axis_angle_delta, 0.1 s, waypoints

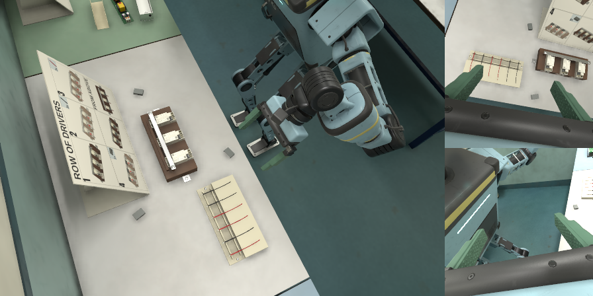R 367 -78 349, -44 82 -35, 89 44 -10, 110. L 487 464 300, 60 -2 -80, -4 -100 -1, 110. Base. Camera 772 707 1005, -27 -34 -90, -88 46 9

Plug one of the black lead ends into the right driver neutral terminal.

right position: 0.0 0.0 0.0
left position: 2.2 0.0 -3.5; rotation: -0.03 0.98 0.17 2.9
base: 0.0 0.0 0.0
